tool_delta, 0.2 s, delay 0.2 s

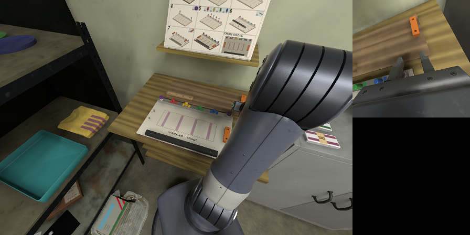R 338 512 503, 23 68 70, 93 4 -35, 42. Base. Camera 601, 0 76 65, 100 0 0

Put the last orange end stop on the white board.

R545514569499494500500
